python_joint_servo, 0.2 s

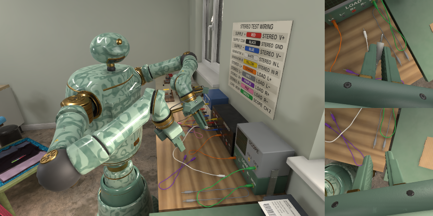R joints 91 59 -68 126 120 -99 49, 443 -187 309, 26 31 -91, 75 -66 -2, 23. L joints 115 21 -101 113 96 -86 105, 497 9 293, 51 -15 -85, -30 -96 -1, 10. Torso joints 314. Base. Camera 606 -721 707, -34 85 -41, 94 35 -7
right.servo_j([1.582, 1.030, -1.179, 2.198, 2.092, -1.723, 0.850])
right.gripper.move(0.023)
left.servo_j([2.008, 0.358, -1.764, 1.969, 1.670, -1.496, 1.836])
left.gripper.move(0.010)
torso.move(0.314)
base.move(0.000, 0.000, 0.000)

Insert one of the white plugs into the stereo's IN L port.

right.servo_j([1.574, 1.030, -1.169, 2.187, 2.112, -1.721, 0.789])
left.servo_j([2.073, 0.402, -1.676, 2.002, 1.715, -1.481, 1.712])
left.gripper.move(0.000)
